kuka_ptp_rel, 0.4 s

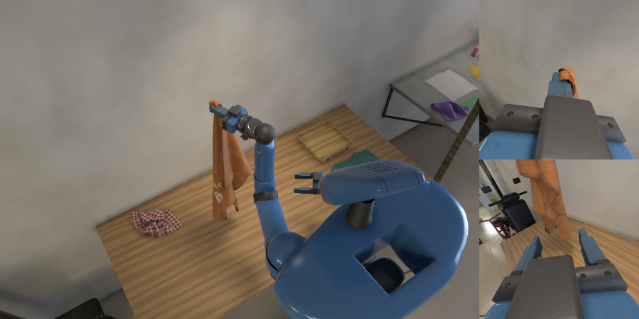R joints 23 -8 129 73 -80 -56, 479 -155 1232, 63 76 -16, 77 -64 0, 70. L joints -24 68 110 -46 -87 2, 653 141 1720, 92 38 3, 38 -92 0, 2. Torso joints 837. Base. Camera -347 618 2741, 56 -32 -77, -53 -85 -3

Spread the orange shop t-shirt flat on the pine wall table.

R: PTP_REL {A1 -7.70, A2 2.19, A3 2.00, A4 -3.15, A5 4.54, A6 5.47}
L: PTP_REL {A1 -2.31, A2 1.50, A3 -7.83, A4 -12.71, A5 2.16, A6 5.94}
L: GRIP(0.0)
